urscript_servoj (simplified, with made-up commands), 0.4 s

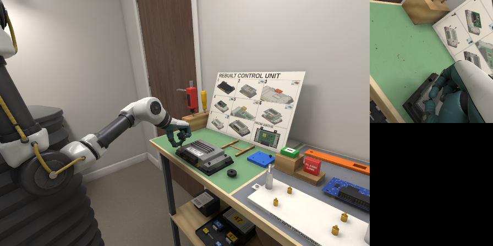R joints -2 6 108 -6 -64 3, 449 -296 39, 10 -18 -98, 99 -4 11, 0, tips 18 35 106, 19 54 108, 7 43 69, -10 41 61, -22 40 55. Torso joints 442. Base. Camera -78 -693 356, 78 54 -32, 55 -83 -9
servoj([-0.0386, 0.1058, 1.8936, -0.1047, -1.1087, 0.0469])
rq_move(255)
set_thumb([0.018, 0.035, 0.106])
set_index([0.019, 0.054, 0.108])
set_middle([0.007, 0.043, 0.069])
set_ring([-0.010, 0.041, 0.061])
set_little([-0.022, 0.040, 0.055])
set_torso([0.442])
set_base([0.000, 0.000, 0.0000])

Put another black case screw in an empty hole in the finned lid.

servoj([-0.0394, 0.1034, 1.8884, -0.1071, -1.1015, 0.0472])
set_thumb([0.017, 0.038, 0.105])
set_index([0.019, 0.051, 0.106])
set_ring([-0.010, 0.041, 0.060])
set_little([-0.021, 0.040, 0.055])
set_base([0.000, 0.000, 0.0001])
